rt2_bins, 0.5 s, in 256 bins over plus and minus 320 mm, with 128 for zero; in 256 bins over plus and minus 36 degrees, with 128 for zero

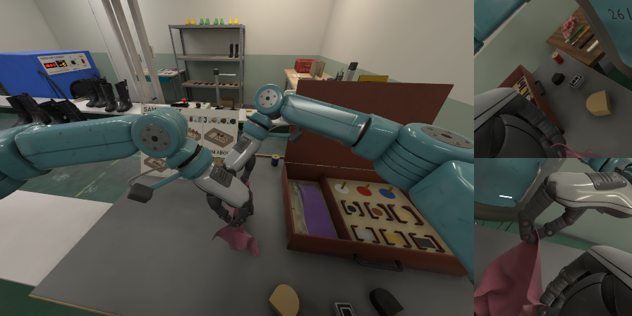R 459 -6 173, 0 0 -100, -61 79 0, 1, tips 17 41 123, 21 57 125, 5 57 124. L 352 15 179, 0 -1 -100, 18 98 0, 0, tips 14 -45 122, 20 -57 124, 4 -57 124. Base. Head 0 37. Camera 161 0 491, 80 0 -60, 0 -100 0

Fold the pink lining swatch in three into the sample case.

0 130 143 117 128 128 107 255 128 128 128 128 128 128 128 128 128 130 143 116 128 128 128 255 128 128 128 128 128 128 128 128 128 128 128 128 128 128
